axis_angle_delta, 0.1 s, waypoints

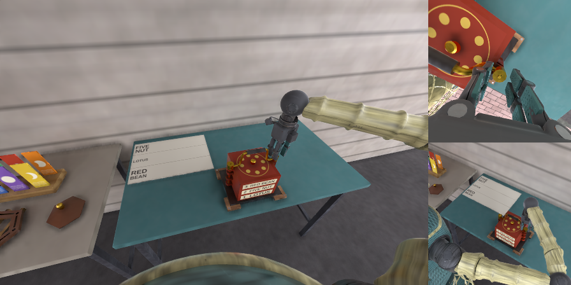R 578 -368 199, 0 0 -100, 32 -95 0, 36. Base. Head -10 41. Camera 133 -15 692, 74 -13 -66, -17 -98 0

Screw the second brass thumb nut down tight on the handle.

position: 0.0 0.0 -0.9; rotation: -0.02 -0.06 1.00 4.8
base: 0.0 0.0 0.0
head: 0.1 0.0
